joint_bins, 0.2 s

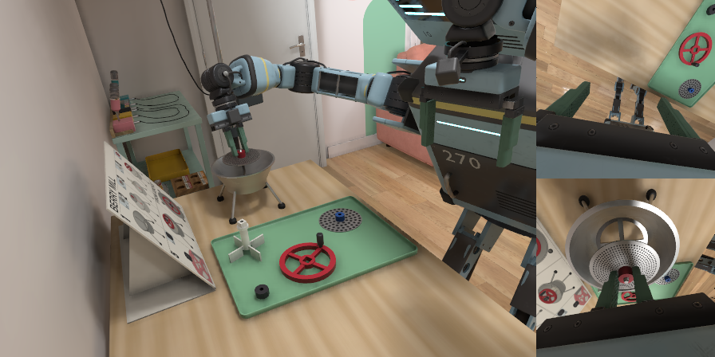R joints 148 76 -107 83 -65 97 -75, 473 -494 1034, 3 33 -94, -100 10 0, 23. L joints 158 31 -91 99 -53 103 -108, 414 124 1185, 0 0 -100, 0 -100 0, 110. Torso joints 387. Base. Camera 933 425 1442, -45 -77 -45, -82 56 -14

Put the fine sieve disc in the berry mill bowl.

118 132 127 134 125 117 126 0 128 128 128 128 128 128 128 255 128 128 128 128
